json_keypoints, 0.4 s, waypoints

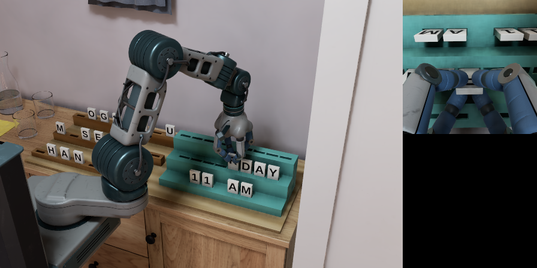R 468 -307 133, 8 1 -100, 70 71 6, 15, tips 0 -16 157, 17 0 157, 0 17 157, -18 0 157. Base. Camera -654 -722 917, 78 36 -51, 42 -91 -1
{"arm": {"points": [458.9, -307.7, 252.8, 456.2, -318.9, 132.1, 480.6, -294.4, 134.2], "thumb": [0.0, -16.3, 156.6], "index": [16.7, 0.0, 157.0], "middle": [0.0, 17.4, 157.0], "ring": [-18.1, 0.0, 156.6]}, "base": [0.0, 0.0, 0.000]}

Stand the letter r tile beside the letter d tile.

{"arm": {"points": [460.1, -307.9, 246.0, 461.2, -313.9, 125.7, 475.7, -299.5, 126.9], "thumb": [0.0, -10.5, 153.8], "index": [5.3, 0.0, 151.4], "middle": [0.0, 5.8, 151.7], "ring": [-8.0, 0.0, 151.9]}, "base": [0.3, 0.0, 0.000]}
